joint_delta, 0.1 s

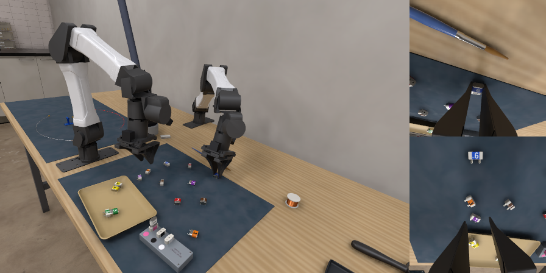R joints 15 -7 123 62 97 90, 289 -214 64, 7 -10 -99, 96 26 4, 36. L joints 40 55 49 62 76 -42, 453 -40 13, 4 -34 -94, 99 12 0, 18. Camera 813 -586 439, -57 71 -41, 76 65 8

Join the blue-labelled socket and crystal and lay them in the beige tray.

R526518500490433571500 L500500500500500500490
